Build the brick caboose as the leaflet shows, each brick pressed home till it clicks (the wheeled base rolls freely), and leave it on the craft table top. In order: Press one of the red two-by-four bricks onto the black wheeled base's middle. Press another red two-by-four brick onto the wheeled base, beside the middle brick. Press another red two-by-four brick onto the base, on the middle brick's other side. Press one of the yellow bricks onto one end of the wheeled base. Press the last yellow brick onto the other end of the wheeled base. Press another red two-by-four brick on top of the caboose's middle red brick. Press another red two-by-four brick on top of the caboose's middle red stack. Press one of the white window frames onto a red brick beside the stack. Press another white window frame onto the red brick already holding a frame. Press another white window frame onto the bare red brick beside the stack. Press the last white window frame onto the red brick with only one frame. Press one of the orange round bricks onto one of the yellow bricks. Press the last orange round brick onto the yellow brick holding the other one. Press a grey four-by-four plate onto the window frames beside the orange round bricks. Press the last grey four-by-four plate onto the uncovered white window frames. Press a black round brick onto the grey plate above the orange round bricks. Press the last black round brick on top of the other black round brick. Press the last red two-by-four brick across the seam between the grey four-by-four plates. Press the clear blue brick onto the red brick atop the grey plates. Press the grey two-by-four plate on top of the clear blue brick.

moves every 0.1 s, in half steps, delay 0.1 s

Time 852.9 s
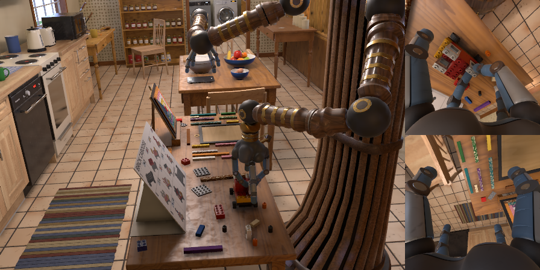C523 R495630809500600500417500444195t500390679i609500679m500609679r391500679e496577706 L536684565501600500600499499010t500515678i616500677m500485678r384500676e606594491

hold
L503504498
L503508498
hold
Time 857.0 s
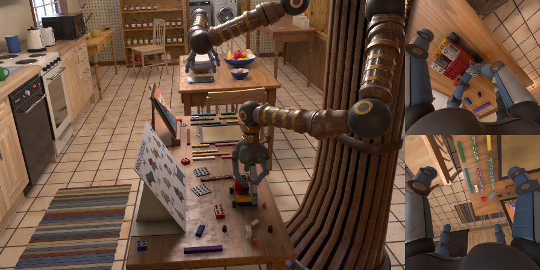C523 R495630809500600500417500444195t500390679i609500679m500609679r391500679e496577706 L536685566500600501600500501010t500515678i616500677m500486679r384500676e607596492

L504504499
L504506499
L504508499
L504508499
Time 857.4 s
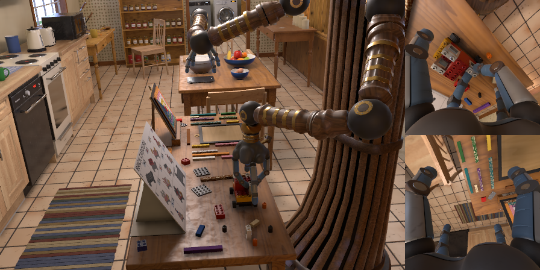C523 R495630809500600500417500444195t500390679i609500679m500609679r391500679e496577706 L536686566500600501600500501010t500515678i616500677m500486679r384500676e607596492

hold
hold
L503504498
L503502498
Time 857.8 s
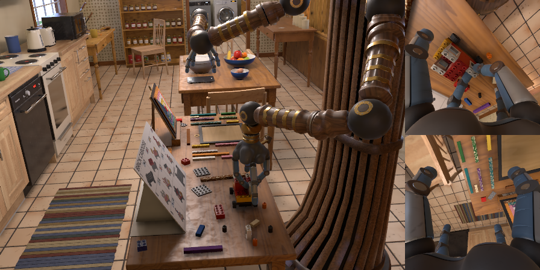C523 R495630809500600500417500444195t500390679i609500679m500609679r391500679e496577706 L536686566500600501600500501010t500515678i616500677m500486679r384500676e607596492

L504500499
L503498500
hold
hold
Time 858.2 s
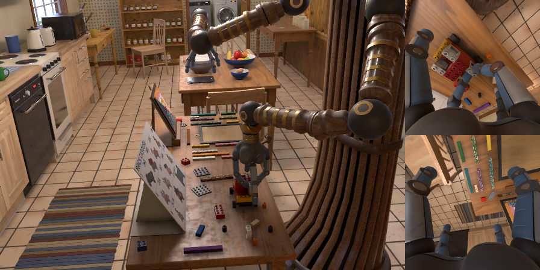C523 R495630809500600500417500444195t500390679i609500679m500609679r391500679e496577706 L536686566500600501600500501010t500515678i616500677m500486679r384500676e607596492

hold
Lt500491495m499514492
Lt500497498m500505497
Lt500501500m500499500
Lt500501500m500499500
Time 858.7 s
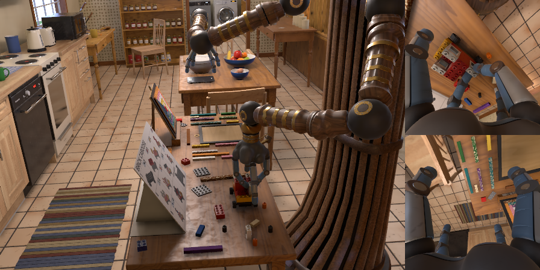C523 R495630809500600500417500444195t500390679i609500679m500609679r391500679e496577706 L536686566500600501600500501012t500516678i616500677m500485679r384500676e607596492

L503500498t500502500m500498500
Lt500502500m500498500
Lt500503500i502500499m500497500r498500499
Lt500501500
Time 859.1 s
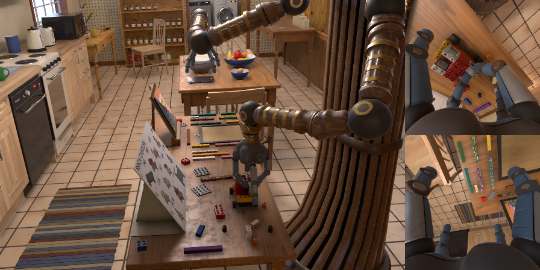C523 R495630809500600500417500444195t500390679i609500679m500609679r391500679e496577706 L536686566500600501600500501017t500519678i616500677m500482679r384500676e607596492

Li510500495m500498500r490500495
Li516500491r481500490
Lt500501501i517500490r482500490
L503494500i515500490r485500490
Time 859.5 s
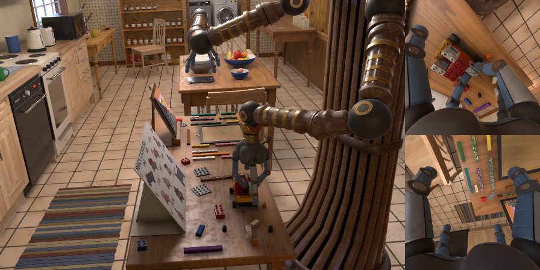C523 R495630809500600500417500444195t500390679i609500679m500609679r391500679e496577706 L536686566500600501600500501019t500519678i627500671m500480679r371500670e607596492

L503488500i512500492r488500491
L502478499i509500493r490500492e489488495
L501468494t500502500i508500494m500498500e489482491
L499458474500498500500t500505500m500495500
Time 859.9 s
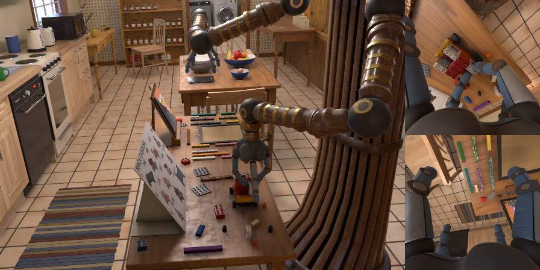C523 R495630809500600500417500444195t500390679i609500679m500609679r391500679e496577706 L536681566500600501600500501021t500520679i643500660m500480679r355500659e607594490

L496458449
L490472424500496500500
L488490410500496500500
L488500403500496500500e529474475
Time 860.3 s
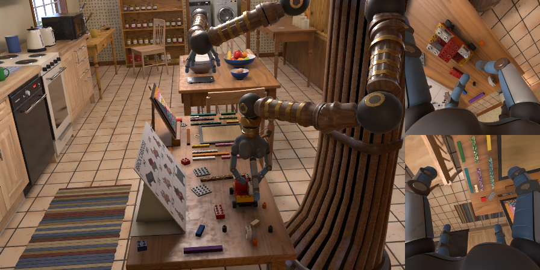C523 R495630809500600500417500444195t500390679i609500679m500609679r391500679e496577706 L534675554500600501600500503030t500525679i646500658m500476679r355500658e611589486

L486502404500496500500e526474477
L486502407500496500500e523478481
L488504406498496501500e521482485
L491512414498496501500e518488490
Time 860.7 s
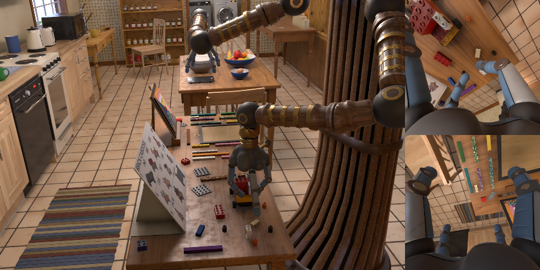C523 R495630809500600500417500444195t500390679i609500679m500609679r391500679e496577706 L531676533500600501600500506030t500525679i646500658m500475679r354500658e618584480

L491522425500496500500e511496495
L493532449
L499538471498498501500
L501530487
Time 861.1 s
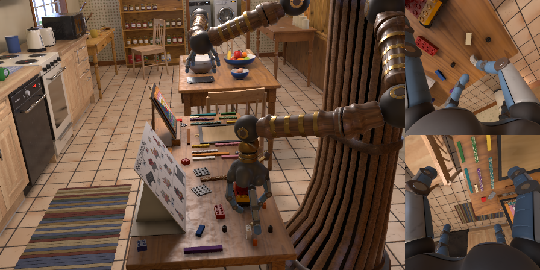C523 R495630809500600500417500444195t500390679i609500679m500609679r391500679e496577707 L528683519500600501600499508030t500525679i646500658m500475679r354500658e621584479

L502518496
hold
hold
hold
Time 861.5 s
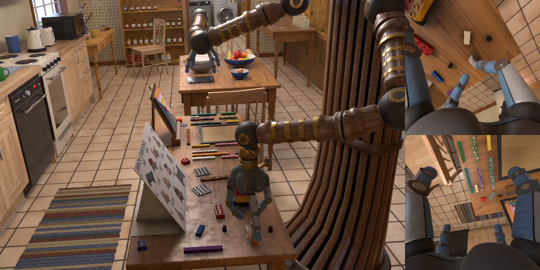C523 R495630809500600500417500444195t500390679i609500679m500609679r391500679e496577707 L528685518500600500600500509030t500525679i646500658m500475679r354500658e621585480

L503506498500502500500
L502514496
L501522494500506500500
L503528493500510500500
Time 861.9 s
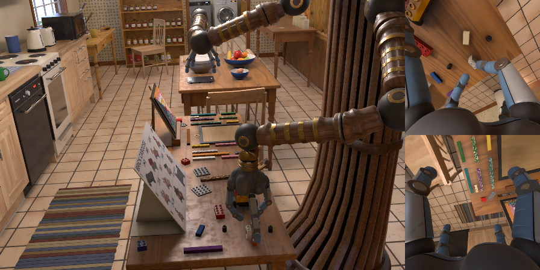C523 R495630809500600500417500444195t500390679i609500679m500609679r391500679e496577706 L528688517500600500600500506030t500525679i646500658m500475679r354500658e621586481

L503532493500510503500
L504534495
L503530498500502500500e490508507
L503522500
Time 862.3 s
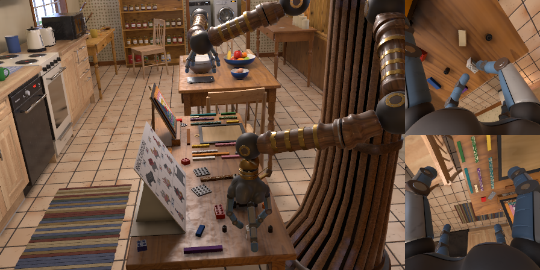C523 R495630809500600500417500444195t500390679i609500679m500609679r391500679e496577707 L528696516500600500600500501030t500525679i646500658m500475679r354500658e620588482

L503514500
L503510500
hold
hold
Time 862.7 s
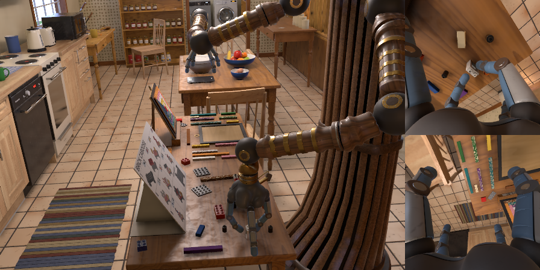C523 R495630809500600500417500444195t500390679i609500679m500609679r391500679e496577707 L528698517500600500600500501030t500525679i646500658m500475679r354500658e620589483

Lt500496500m500503500
Lt500494500m500506500
hold
Lt500494500m500506500
Lt500494500m500506500
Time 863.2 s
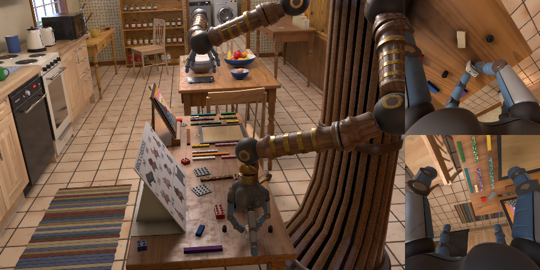C523 R495630809500600500417500444195t500390679i609500679m500609679r391500679e496577707 L528698517500600500600500501020t500519679i646500658m500480679r354500658e620589483

Lt500494500m500506500
Lt500494499m500507499
Lt500496497m500507496
Lt500492494i496500503m500514491r506500505
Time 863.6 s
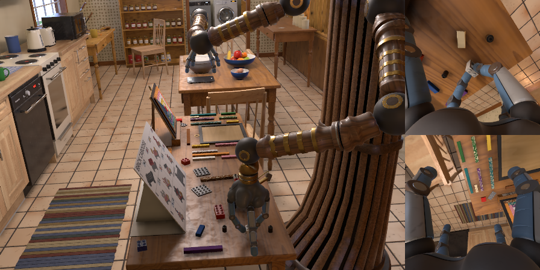C523 R495630809500600500417500444195t500390679i609500679m500609679r391500679e496577707 L528698517500600500600500501012t500515680i646500658m500483681r354500658e620589483

Lt500487491i492500507m500520486r508500506
Lt500486492i492500507r508500506
L502494499i492500506m500518489r508500506
L502488499i492500506r508500506
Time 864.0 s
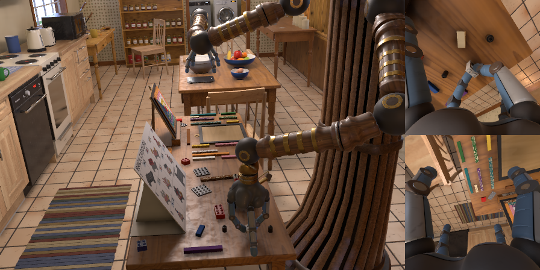C523 R495630809500600500417500444195t500390679i609500679m500609679r391500679e496577706 L528698517500600500600500501010t500515679i639500664m500485678r362500664e620589483

L502482499i493500505r508500505
L503478500i492500505r508500505
L503470500i493500505r508500505
L503464500i494500504r508500505
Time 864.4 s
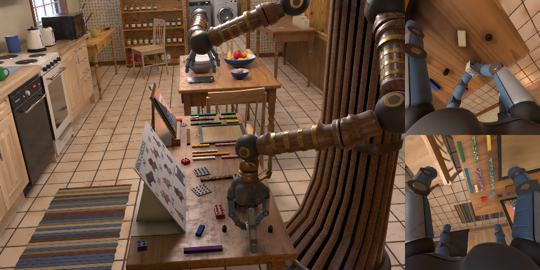C523 R495630809500600500417500444195t500390679i609500679m500609679r391500679e496577707 L528695517500600500600500501010t500515679i631500670m500485678r371500670e620588482

L503462498i495500503r509500505
L502466499i500500499r508500504
L502474499i501500499r506500503e495484493
L503484500i498500501r504500502e495488496
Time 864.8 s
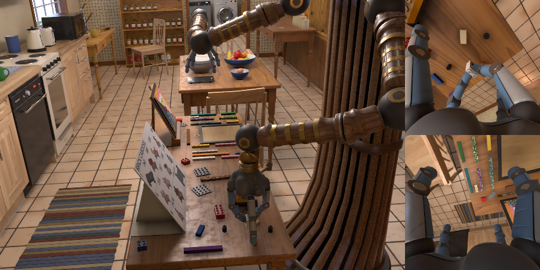C523 R495630809500600500417500444195t500390679i609500679m500609679r391500679e496577707 L528686517500600500600500501010t500515679i625500673m500485678r381500676e621584479

L502492499i495500503
hold
hold
hold
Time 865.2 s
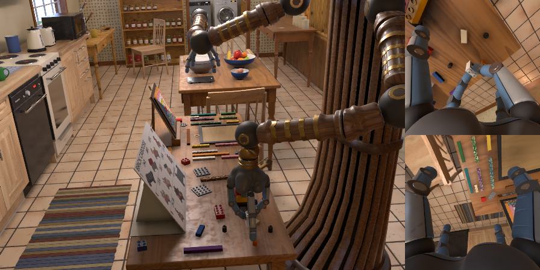C523 R495630809500600500417500444195t500390679i609500679m500609679r391500679e496577706 L528685517500600500600500501010t500515679i621500675m500485678r384500677e621583479

L504496499500506500500
L504492499500512500500
L503488500500518500500
L501484502500524500500
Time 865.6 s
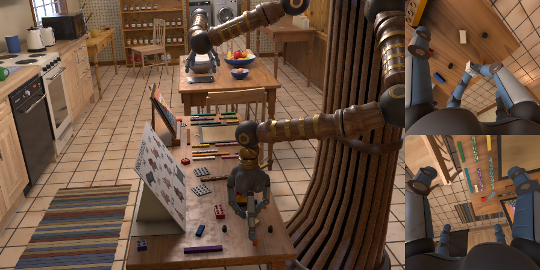C523 R495630809500600500417500444195t500390679i609500679m500609679r391500679e496577706 L529684517500600500600500495010t500515679i621500675m500485678r384500677e621581478

L502480503501530502500
L501480504501534502500
L502480506500536500500e481470491
L502480510500536500500
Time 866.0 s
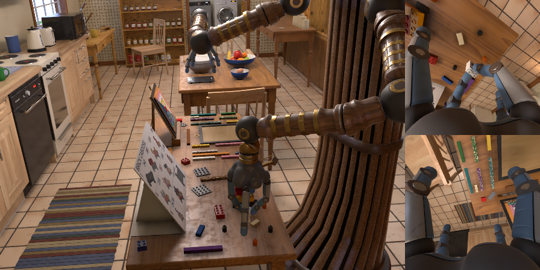C523 R495630809500600500417500444195t500390679i609500679m500609679r391500679e496577707 L528680518500600500596500472010t500515679i621500675m500485678r384500677e619576476

L499482513500536500500
L500484514502536499500
L502486516502536499500
L500488517500536500500
